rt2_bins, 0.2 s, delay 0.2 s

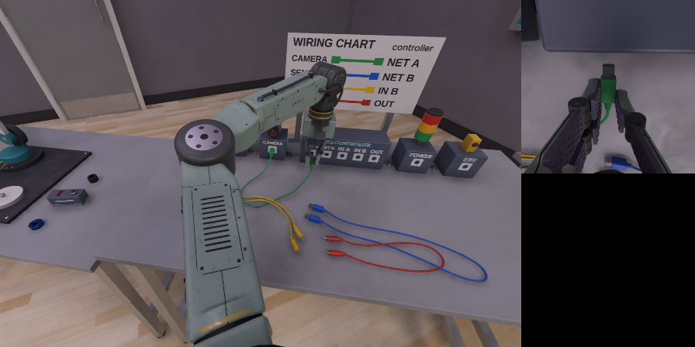R 836 -109 61, 1 0 -100, -7 -100 0, 15. Base. Camera 240 6 505, 76 6 -65, 8 -100 0

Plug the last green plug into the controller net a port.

0 128 128 128 128 128 128 238 128 128 128
